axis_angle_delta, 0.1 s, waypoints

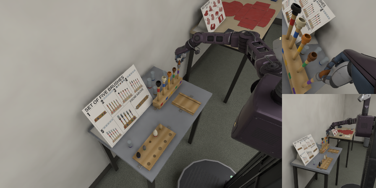R 538 -406 212, 1 2 -100, 91 42 2, 2, tips 13 28 104, 17 48 105, 6 37 53, -8 36 47, -18 35 43. Base. Camera 182 496 1058, 39 -50 -77, -84 -54 -7

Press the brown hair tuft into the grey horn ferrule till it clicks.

position: -0.2 0.0 -1.4; rotation: -0.69 0.42 0.59 0.6; gripper: 0.0; thumb: 0.3 2.7 -1.2; index: 0.2 -2.6 -1.3; middle: 0.0 0.0 0.1; ring: 0.0 0.0 0.0; little: 0.0 0.0 0.1
